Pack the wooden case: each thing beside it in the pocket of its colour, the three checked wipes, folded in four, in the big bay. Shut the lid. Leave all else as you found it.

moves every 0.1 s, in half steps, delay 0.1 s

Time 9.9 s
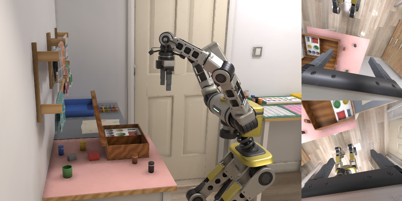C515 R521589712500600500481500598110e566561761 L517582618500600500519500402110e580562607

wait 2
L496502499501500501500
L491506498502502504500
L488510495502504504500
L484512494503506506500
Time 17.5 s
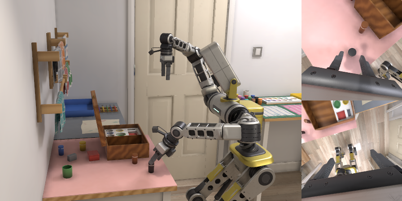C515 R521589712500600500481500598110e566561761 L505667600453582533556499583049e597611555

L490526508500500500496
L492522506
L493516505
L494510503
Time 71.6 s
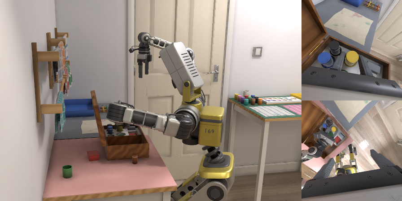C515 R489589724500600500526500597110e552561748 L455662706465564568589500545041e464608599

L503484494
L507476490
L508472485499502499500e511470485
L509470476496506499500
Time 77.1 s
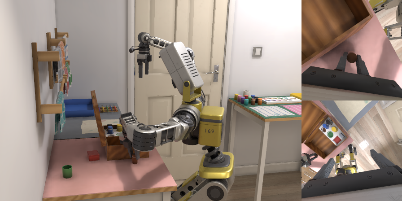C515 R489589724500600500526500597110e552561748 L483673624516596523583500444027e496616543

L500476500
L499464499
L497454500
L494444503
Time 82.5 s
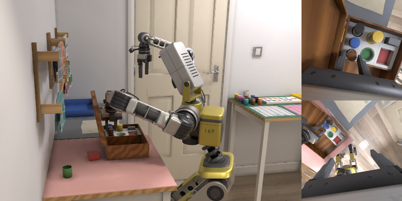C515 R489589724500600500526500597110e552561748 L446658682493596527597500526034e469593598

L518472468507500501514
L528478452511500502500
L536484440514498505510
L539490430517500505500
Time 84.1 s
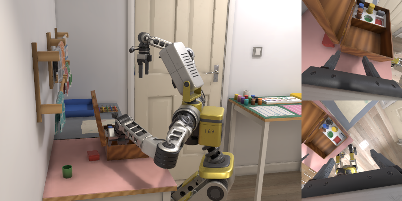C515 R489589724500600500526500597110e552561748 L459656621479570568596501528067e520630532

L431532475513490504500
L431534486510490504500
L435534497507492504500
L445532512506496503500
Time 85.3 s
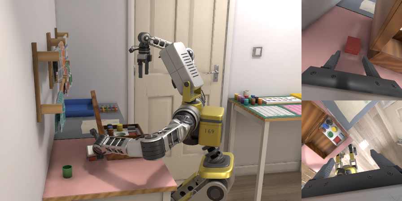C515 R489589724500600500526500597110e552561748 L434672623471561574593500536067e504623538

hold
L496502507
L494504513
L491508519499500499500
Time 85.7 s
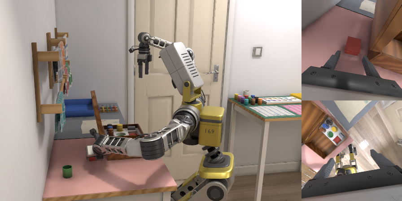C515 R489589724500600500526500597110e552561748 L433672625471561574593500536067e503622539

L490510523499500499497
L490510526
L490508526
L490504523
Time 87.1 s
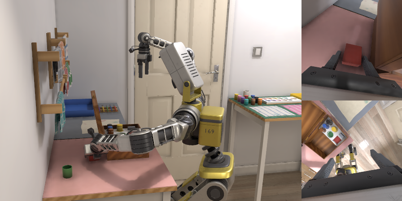C515 R489589724500600500526500597110e552561748 L430675634472562573594500535064e493620544

L500500500500500500495
hold
L500500500500500500495
hold
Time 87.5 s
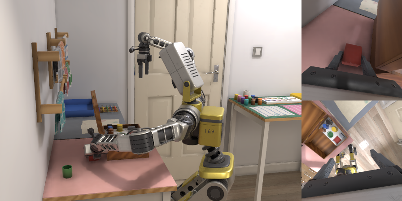C515 R489589724500600500526500597110e552561748 L430675634472562574594500535052e493620544

L500500500500500500495
hold
L500500500500500500495
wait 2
L501498496
L504494490
L508488483
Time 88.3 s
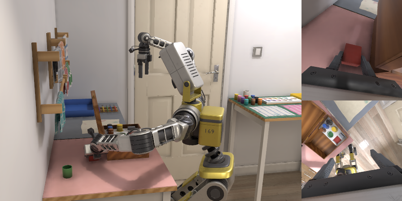C515 R489589724500600500526500597110e552561748 L430674633472562573594500535052e494620544

L510486474
L515482462
L522478452
L529474445
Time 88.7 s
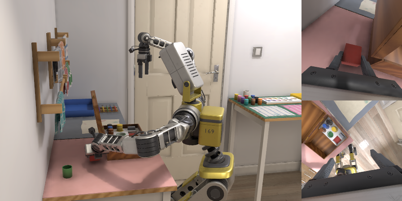C515 R489589724500600500526500597110e552561748 L433670625472562573593500536052e502622539

L537472442500502500500
L549466450500504500500
L558460458500506500500
L567456471501508499500
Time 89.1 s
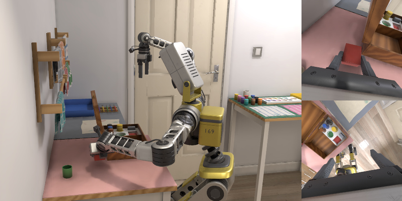C515 R489589724500600500526500597110e552561748 L443663614474562574594500533052e518628533

L572456487501508499500
L570456507500510500500
L565456527500510500500
L555462547500508500500
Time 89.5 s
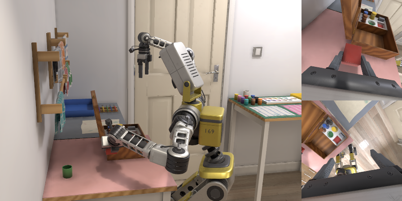C515 R489589724500600500526500597110e552561748 L458653614478562576596500527052e528632531

L542470560500506500500
L527480574501506499500
L515488584
L507494590
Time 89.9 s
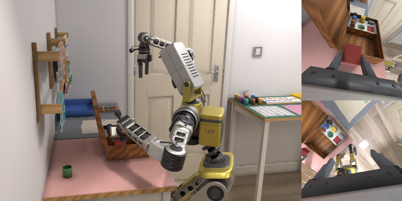C515 R489589724500600500526500597110e552561748 L465649630482562576597500523052e520628532

L503498595
L500500595e408452538
L500500595e407446548
L500498595e409440561
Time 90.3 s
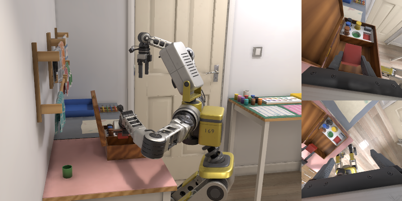C515 R489589724500600500526500597110e552561748 L466649650482562577597500523052e500617540

L504500593e414448570
L511502592e421454574
L520502591
L525504588
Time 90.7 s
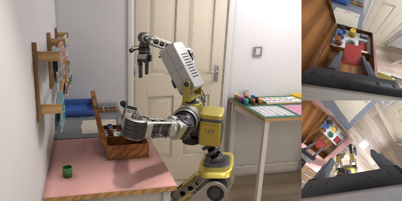C515 R489589724500600500526500597110e552561748 L469649671482562576597500523052e482607557

L528506585
L526510575
L524512563e462496574
L516516545
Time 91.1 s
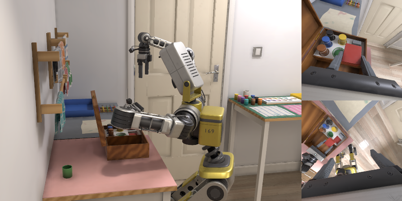C515 R489589724500600500526500597110e552561748 L475651687482562577597500523052e471604575

L510522531500500500500
L505526518
L503528511
L502524507
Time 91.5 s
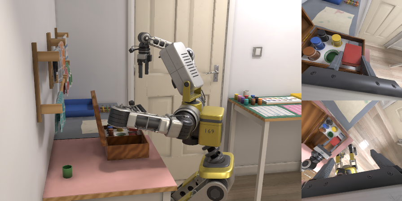C515 R489589724500600500526500597110e552561748 L476657692482562577597500523052e467608582

L500520506
L500514503
L499510501
hold
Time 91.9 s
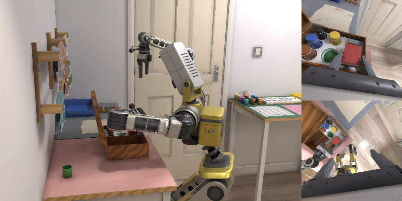C515 R489589724500600500526500597110e552561748 L476660693482562577597500523052e466611583

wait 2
L500502500
L500506500
L501510499
L501510499
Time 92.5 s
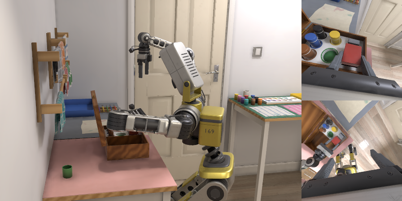C515 R489589724500600500526500597110e552561748 L476661693482562577597500523052e466613583

L500510500
L500510500e499502501
L500508500
L500504500
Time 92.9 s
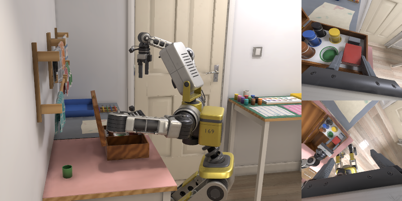C515 R489589724500600500526500597110e552561748 L476663693482562577597500523052e466614584

hold
hold
hold
L500500500500500500510
L500500500500500500505
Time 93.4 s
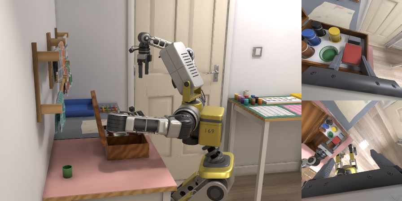C515 R489589724500600500526500597110e552561748 L476664693482562577597500523052e466614584

hold
hold
hold
hold
L500496500
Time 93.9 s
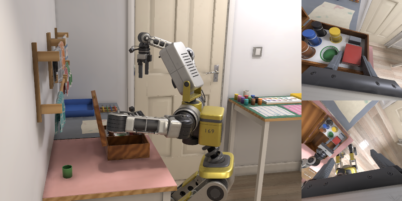C515 R489589724500600500526500597110e552561748 L476664693482562577597500523057e466614584

L500490500
L499486499
L499482499
L500476497
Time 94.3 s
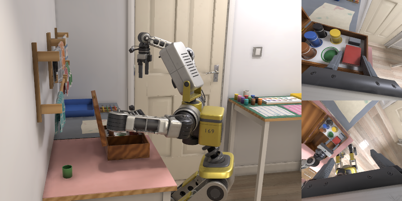C515 R489589724500600500526500597110e552561748 L476661693482562577597500523057e466612583

L498472493
L496470483
L493468472497500500500e521464468
L487470458e531464455
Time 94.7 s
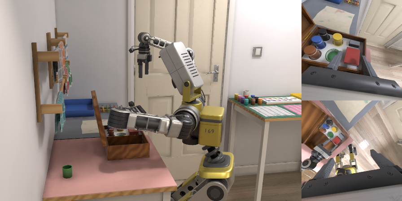C515 R489589724500600500526500597110e552561748 L475654689482562576597500523057e469606578

L480478444496498499503
L474486428494498497500
L469490418493498499503
L468494414493496499500
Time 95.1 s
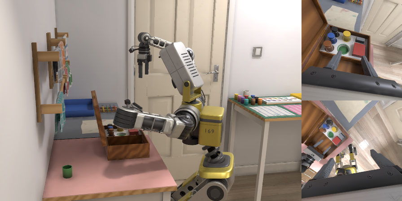C515 R489589724500600500526500597110e552561748 L470651674481565573597500525061e479604562

L469498412491496498500
L475500409491496498500e562528432
L479502408493496499500e568534435
L486504406493494499500e571542440
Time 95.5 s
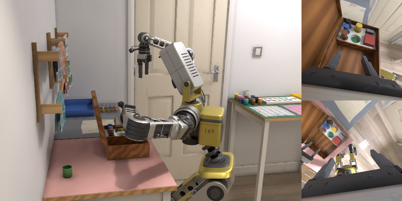C515 R489589724500600500526500597110e552561748 L464650654480569569596500528061e493610546

L491508406494492497500
L497510405494492497500
L498510404493492499500
L497510405494492500500
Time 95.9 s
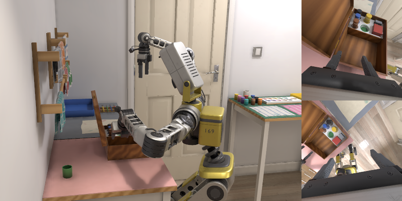C515 R489589724500600500526500597110e552561748 L463652633477572565594500534061e510623535

L493512407496490499500
L486516411494486497500
L478518415494482497500e552540493
L462520420496478499500
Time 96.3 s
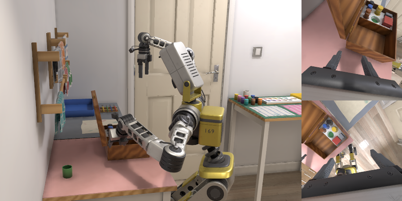C515 R489589724500600500526500597110e552561748 L460655614471574560590500543061e525633532

L448524426497472497500
L442526430497468497500
L439526433497466500500
L436526436497466500500
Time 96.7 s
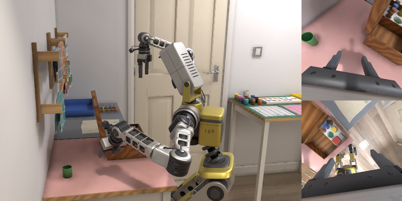C515 R489589724500600500526500597110e552561748 L448660598459576551578500562061e529634531

L435526441497468500500e489496501
L434524451499470499500e476492503
L433522461499474499500
L431520472497478500500
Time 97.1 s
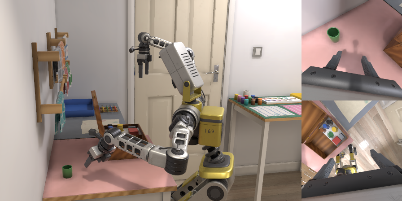C515 R489589724500600500526500597110e552561748 L433666587450577540562500578061e524632532

L431518480499480501500
L437514486500482500500
L447512490500486500500
L460508493499490501500
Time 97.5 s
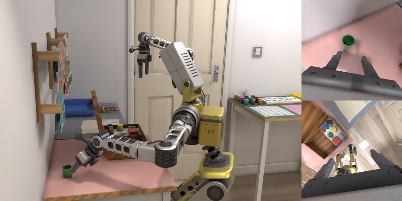C515 R489589724500600500526500597110e552561748 L419669584445577533552500586061e514626534

L471506496499494501500
L484502496500496500500
L493502499
hold
